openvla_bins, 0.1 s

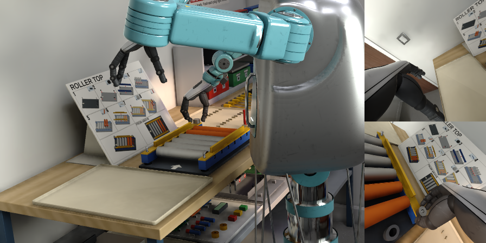R 51 -11 2154, 8 96 26, -100 7 6, 29, tips 15 25 124, 21 69 126, 4 69 125. L -106 -105 1522, 8 96 26, 99 -3 -17, 96, tips 15 12 123, 21 -106 124, 4 -106 125. Base. Camera 623, -8 -96 -26

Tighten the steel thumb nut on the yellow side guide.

128 128 127 127 119 126 78 128 128 128 128 128 128 128 128 128 128 128 128 128 128 128 255 128 128 128 128 128 128 128 128 128 128 128 128
